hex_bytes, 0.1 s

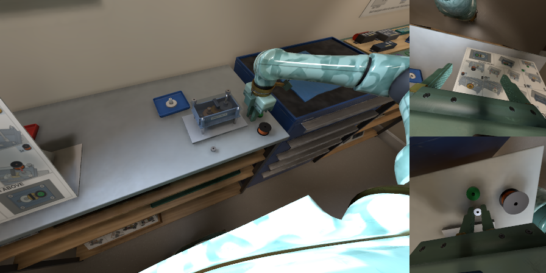R 182 444 405, 0 100 0, 38 0 -92, 16. L -422 172 88, 1 100 0, -94 1 -35, 110. Base. Head -21 55. Camera 1278, 0 82 57, 100 0 0

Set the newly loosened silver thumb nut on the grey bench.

800800800800800800B83800800800800800800000800800800800800
